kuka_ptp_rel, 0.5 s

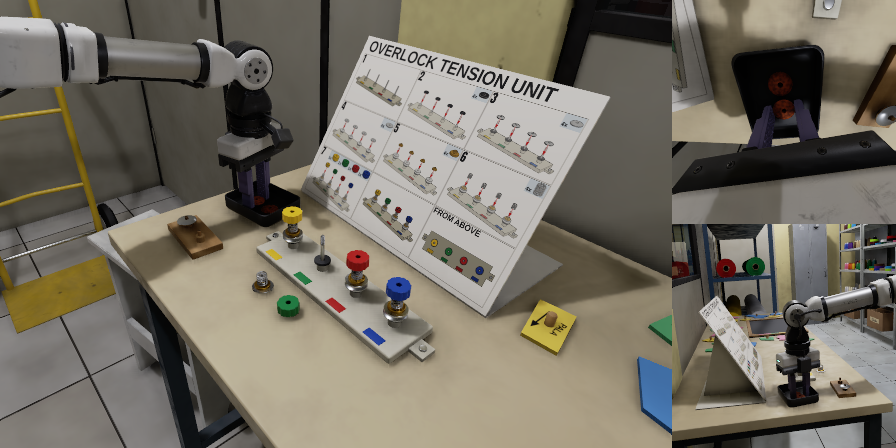R joints -57 89 101 61 85 80 -112, 818 298 19, 0 -1 -100, -95 -32 1, 29. Torso joints 597. Camera 478 -342 417, 54 65 -54, 78 -62 3

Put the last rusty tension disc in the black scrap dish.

PTP_REL {A1 0.28, A2 -0.64, A3 0.35, A4 -0.54, A5 0.28, A6 -0.54, A7 0.20}
GRIP(24.6)
